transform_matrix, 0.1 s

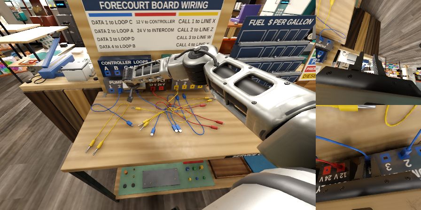R 684 -140 71, 60 -20 -77, 32 95 0, 15. L 443 330 241, 65 0 -76, -1 100 0, 27. Base. Head -23 43. Camera 113 -32 471, 68 -29 -68, -39 -92 0
right matrix: -0.730 0.319 0.605 0.684 0.246 0.948 -0.203 -0.140 -0.638 0.001 -0.770 0.071; gripper: 0.015
left matrix: -0.762 -0.005 0.647 0.443 -0.005 1.000 0.002 0.330 -0.647 -0.002 -0.762 0.241; gripper: 0.027
base: 0.000 0.000 0.000
head: -0.403 0.750

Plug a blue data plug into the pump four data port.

right matrix: -0.721 0.327 0.610 0.689 0.255 0.945 -0.205 -0.142 -0.644 0.008 -0.765 0.071; gripper: 0.000
left matrix: -0.764 -0.005 0.645 0.445 -0.005 1.000 0.002 0.330 -0.645 -0.002 -0.764 0.240
